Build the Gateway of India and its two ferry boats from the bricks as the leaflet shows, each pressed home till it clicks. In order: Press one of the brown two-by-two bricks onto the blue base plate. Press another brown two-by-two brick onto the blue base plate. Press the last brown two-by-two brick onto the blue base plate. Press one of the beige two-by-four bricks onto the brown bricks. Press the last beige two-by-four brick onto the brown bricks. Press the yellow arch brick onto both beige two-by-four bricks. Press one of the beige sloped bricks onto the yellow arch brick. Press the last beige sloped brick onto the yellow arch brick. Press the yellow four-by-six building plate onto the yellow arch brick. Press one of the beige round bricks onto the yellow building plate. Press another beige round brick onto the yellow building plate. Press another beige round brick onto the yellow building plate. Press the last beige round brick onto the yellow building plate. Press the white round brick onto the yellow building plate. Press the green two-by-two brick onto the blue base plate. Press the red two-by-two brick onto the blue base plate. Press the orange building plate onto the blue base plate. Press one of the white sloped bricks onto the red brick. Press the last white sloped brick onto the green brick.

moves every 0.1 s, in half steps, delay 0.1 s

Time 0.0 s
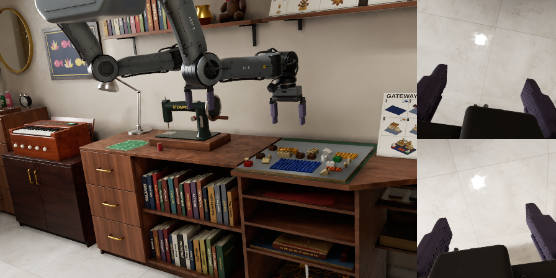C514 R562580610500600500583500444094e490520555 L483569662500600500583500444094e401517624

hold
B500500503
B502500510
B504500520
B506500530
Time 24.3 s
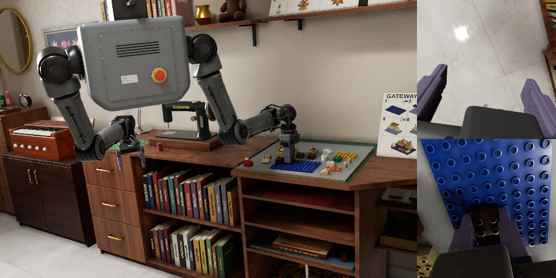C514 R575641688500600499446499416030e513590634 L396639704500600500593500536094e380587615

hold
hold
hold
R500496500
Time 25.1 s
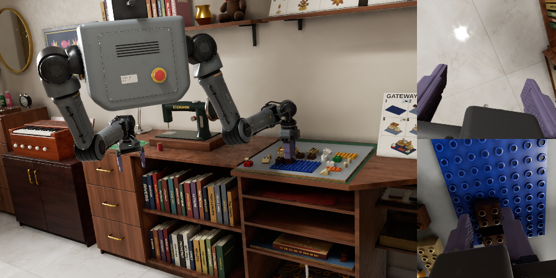C514 R577635690500600499446499416038e518588633 L396639704500600500593500536094e380587615

R546486565
R553498575500502500500
R549504568502504500500
R539508551
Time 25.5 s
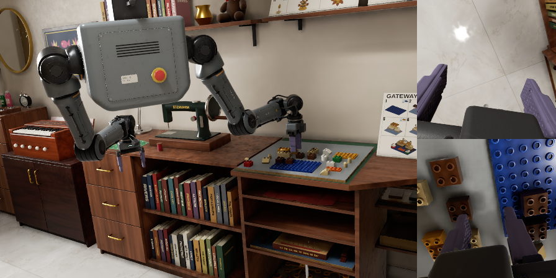C514 R588633705499600500444499417043e524581652 L396639705500600500593500536094e380587615

R523512531
R511514513
R503510505
R500504502500500498500
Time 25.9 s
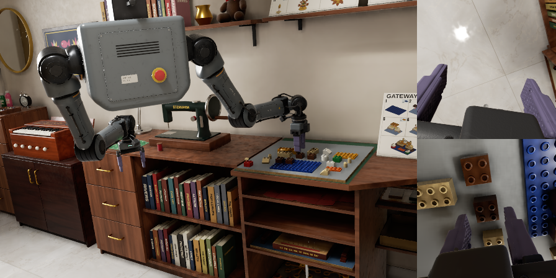C514 R591636709499600500444500417043e524578659 L396639704500600500593500536094e380587615

hold
hold
R501514496500504500500
R501528496500508500500
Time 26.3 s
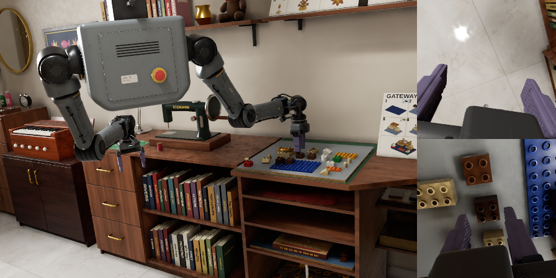C514 R592637709500600500443500418043e524579659 L396639704500600500593500536094e380587615

R499532498
R498526500
R500516500
hold
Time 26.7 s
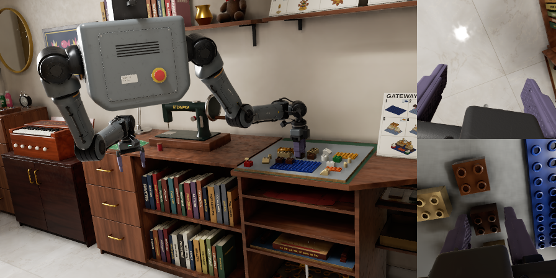C514 R591643709500600500441500419043e522578661 L396639704500600500593500536094e380587615

hold
R502498500500500500460
R500500500500500500460
R500500500500500500460
hold
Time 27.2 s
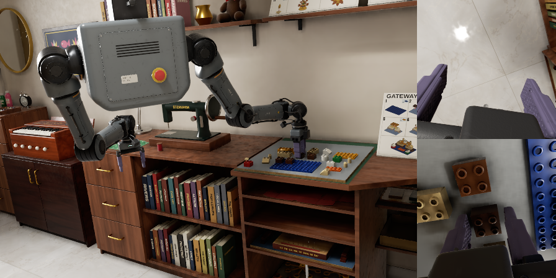C514 R591643709500600500441500419032e522578661 L396639704500600500593500536094e380587615

R500500500500500500468
hold
R500496498
R501478488
R499464471
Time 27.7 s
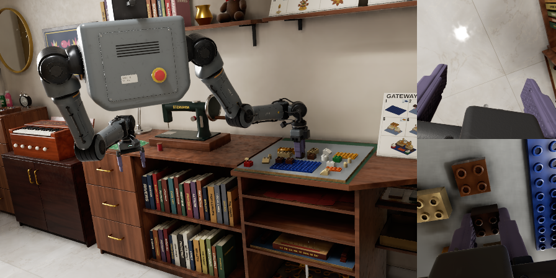C514 R591642708500600500441500419030e522579660 L396639704500600500593500536094e380587615

R495468439500496500500
R493480414500494500500
R491494403498494501500
R492504407498494501500
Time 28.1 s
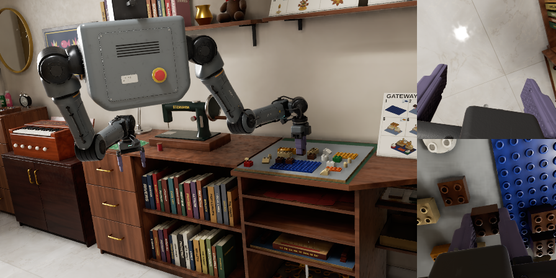C514 R590636694501600500443501418030e522585643 L396639704500600500593500536094e380587615

R494510426
R497512448500498500500
R499512473
R500508494
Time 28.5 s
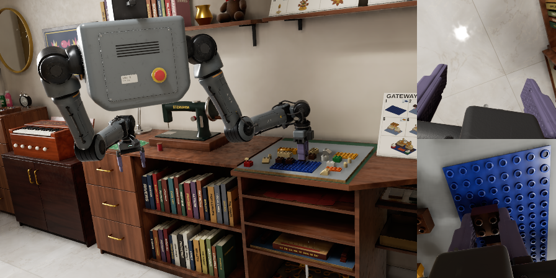C514 R589638679500600500446500416030e518588635 L396639704500600500593500536094e380587615

R500506502
R500504502
hold
hold
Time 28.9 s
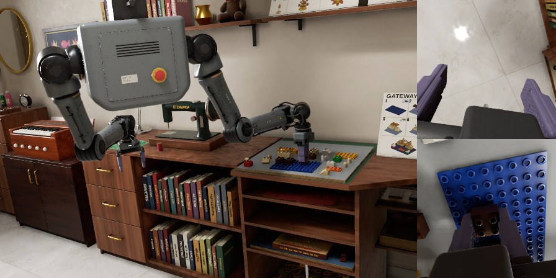C514 R589639679500600500446500416030e517588635 L396639704500600500593500536094e380587615

hold
R500504500
R500506500
R500508500
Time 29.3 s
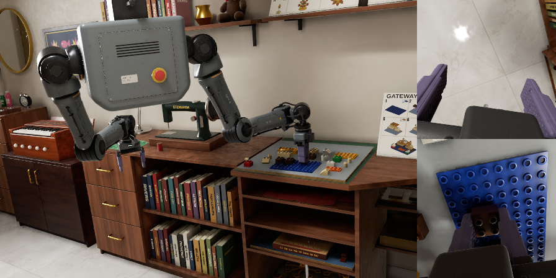C514 R589640679500600500446500416030e517588636 L396639704500600500593500536094e380587615

R500508500
R500510502
R500512500
R500514500
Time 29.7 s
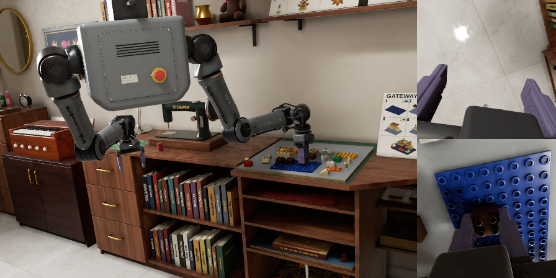C514 R589641679500600500446500416030e517588637 L396639704500600500593500536094e380587615

R498518500
R498516500
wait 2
R500508500
R500502500500500500510
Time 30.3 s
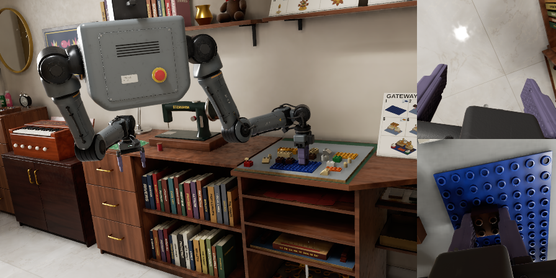C514 R589641679500600500446500416030e516588637 L396639704500600500593500536094e380587615

R500500500500500500508
hold
hold
hold
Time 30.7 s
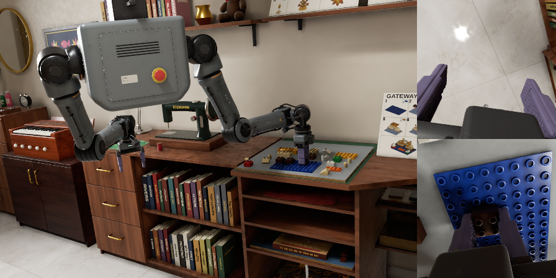C514 R589641679500600500446500416038e516588637 L396639704500600500593500536094e380587615

hold
R500496500
R502476500
R505458505
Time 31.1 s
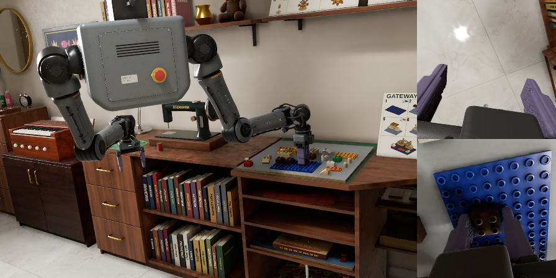C514 R589639679500600500446500416038e518588636 L396639704500600500593500536094e380587615

R515458522500502500503
R526466544
R539482565500504500500
R550498579500506500500
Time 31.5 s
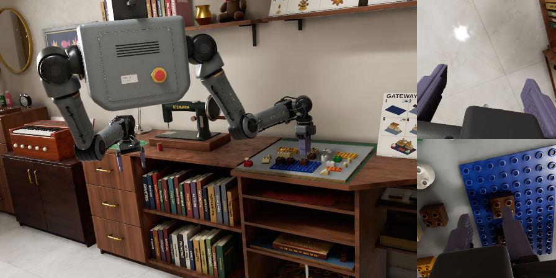C514 R595632688500600500444500417041e525584641 L396639704500600500593500536094e380587615

R546508573500506500500
R535512556500504500500
R521518532
R511518515500502498500
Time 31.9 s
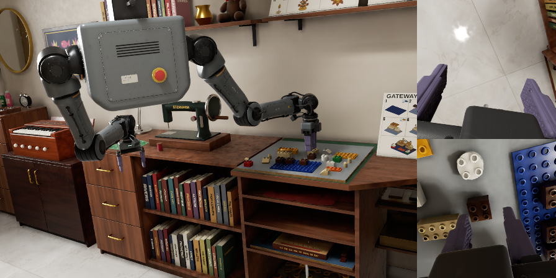C514 R603634701499600499441499419041e530576658 L396639704500600500593500536094e380587615

R503512505
hold
hold
hold
R500500500
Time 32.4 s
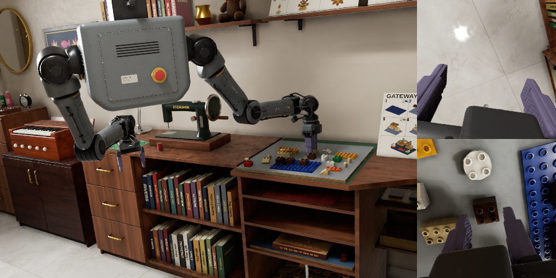C514 R603636701500600499441500419041e530575659 L396639704500600500593500536094e380587615

R500502500
R500514500
R500526502
R498530501
R498528500
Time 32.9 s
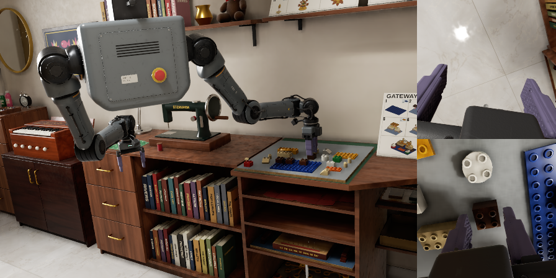C514 R603641702500600499441500419041e529575661 L396639704500600500593500536094e380587615

R500516500
R500504500
hold
R500500500500500500460
hold
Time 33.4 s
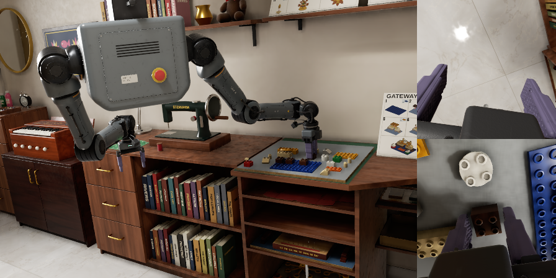C514 R603643702500600500441500419041e528575661 L396639704500600500593500536094e380587615

hold
R500500500
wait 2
R500498498
R500482494
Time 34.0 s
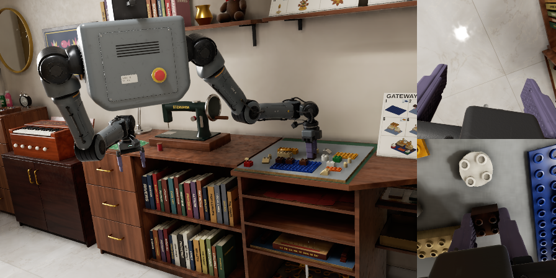C514 R603643702500600500441500419030e528575661 L396639704500600500593500536094e380587615

R498466485
R495466464500498500500
R492476440500496502500
R489482419500494502500
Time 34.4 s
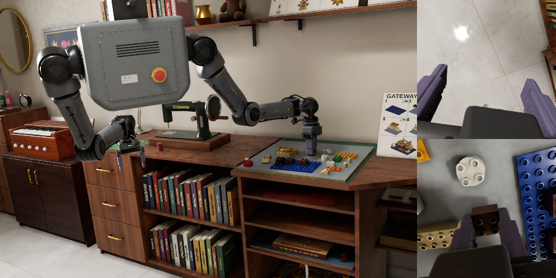C514 R602636696501600500442500419030e528579652 L396639704500600500593500536094e380587615

R487486410
R488492415500496500500
R490502432500494500500
R495516455
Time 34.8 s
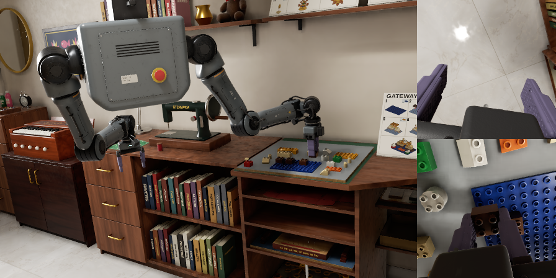C514 R600634677501600500445500416030e524585637 L396639704500600500593500536094e380587615

R498526477
R500522492
R500514498
R500506500
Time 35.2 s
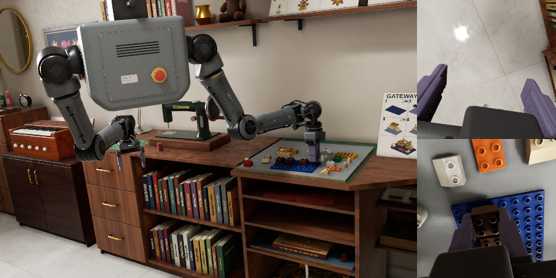C514 R599638672500600500446500416030e522586638 L396639704500600500593500536094e380587615

R500504502
hold
R500500500
hold
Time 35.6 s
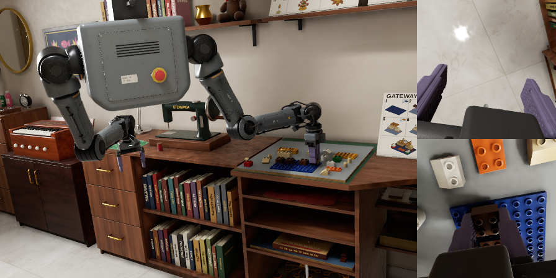C514 R599639672500600500446500416030e522586638 L396639704500600500593500536094e380587615

hold
R500502500
R500506500
R500508500
R500508500
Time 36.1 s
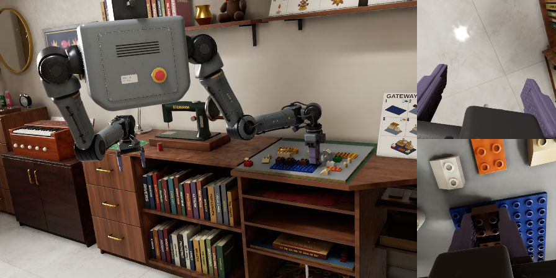C514 R599640672500600500446500416030e521586639 L396639704500600500593500536094e380587615

R500510500
R500512500
R500516500
R500518500500500500500
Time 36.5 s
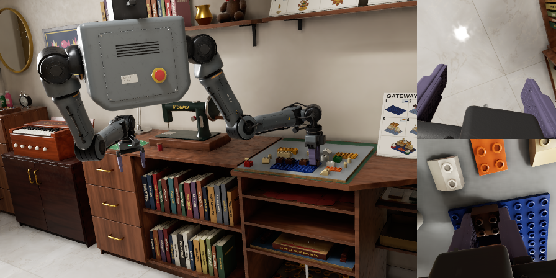C514 R599641673500600500446500416030e521586639 L396639704500600500593500536094e380587615

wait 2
R498510500
R500502500500500500510
R500500500500500500508
hold
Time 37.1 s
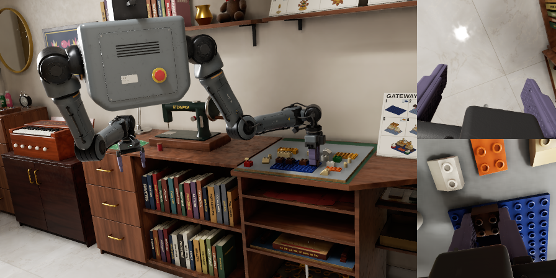C514 R599641673500600500446500416030e521586639 L396639704500600500593500536094e380587615

hold
R500496500
R500478500
R501460504500504500506
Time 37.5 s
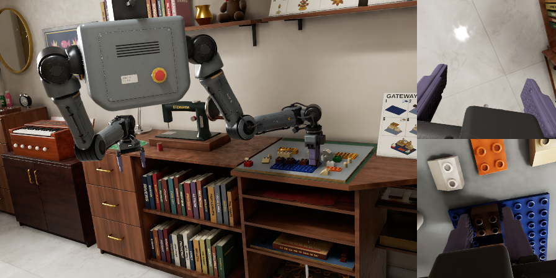C514 R599639673500600500446500416038e522586638 L396639704500600500593500536094e380587615

R504458516500518500500
R508466533500534500500
R510480550502550500500
R512494561502562500500
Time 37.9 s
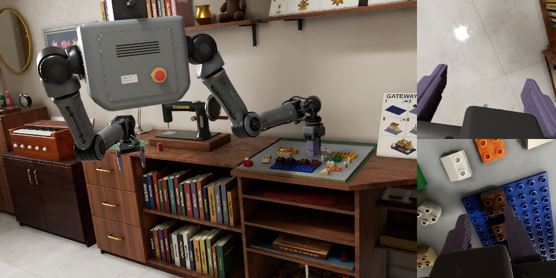C514 R601632679500600500427500432044e528583639 L396639704500600500593500536094e380587615

R512500567500566502500
R514502567500568500500e525460581
R515502565500568500500
R513502565500568500500
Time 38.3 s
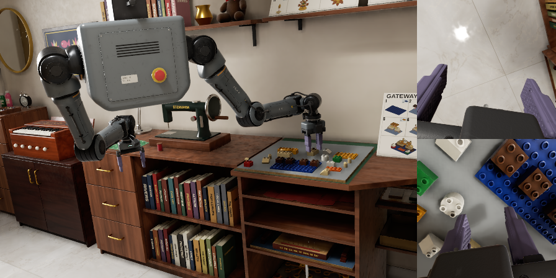C514 R604632694499600500402500478044e533574657 L396639704500600500593500536094e380587615

R513502565500568500500
R512502567500566500500
R515502565500566498500
R514504561499564498500
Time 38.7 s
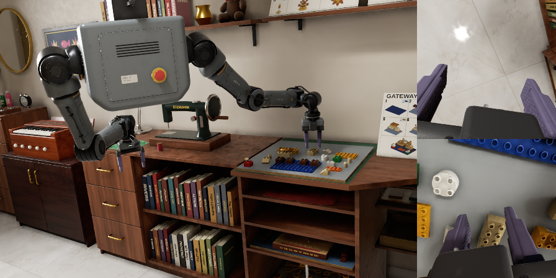C514 R607633709500600500405499530044e536560675 L396639704500600500593500536094e380587615

R510506552500554500500
R508508541500542500500
R506514524500526498500
R503514511500512498500
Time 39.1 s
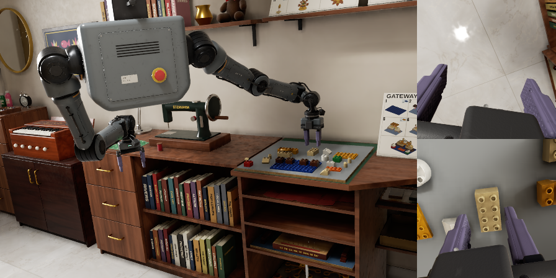C514 R609635718500600500419500559044e542547680 L396639704500600500593500536094e380587615

R499510504500506500500
hold
hold
hold
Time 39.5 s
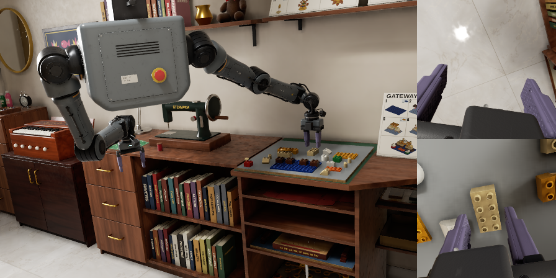C514 R609636718500600500421500561044e543547680 L396639704500600500593500536094e380587615

hold
hold
R500514500
R498528500
R499532498e499514489
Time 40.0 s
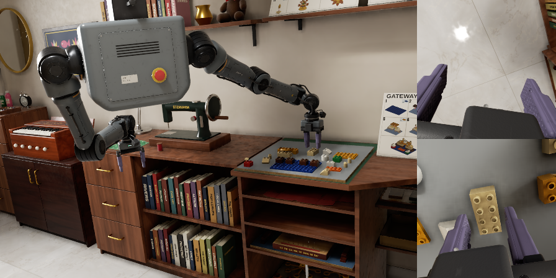C514 R609639718500600500421500561044e543547679 L396639704500600500593500536094e380587615

R500528500500500500460e497520489
R500518500500500500460e498512493
R500504500502500500460e499504498
hold
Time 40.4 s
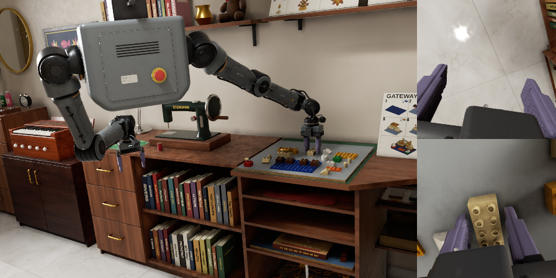C514 R609643718500600500421500561039e543550677 L396639704500600500593500536094e380587615

R500500502500500500461
hold
R499498498500496500500
R497486489500486500500
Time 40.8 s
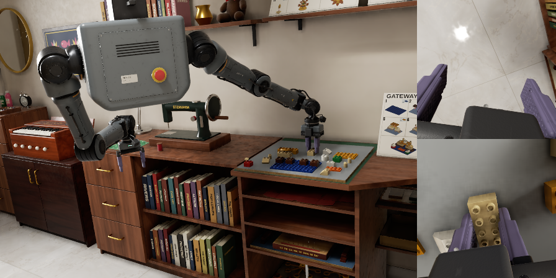C514 R608643718500600500420500560030e542550677 L396639704500600500593500536094e380587615

R493474478500476500500
R485476459498456500500
R477484443498438500500
R473490435500428500500
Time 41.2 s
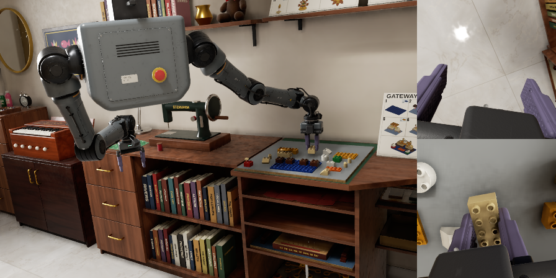C514 R606637710500600500405500532030e534562674 L396639704500600500593500536094e380586615

R473490434500424502500e475578419
R476488432498424501500
R476488432498424500500
R474490432500424502500
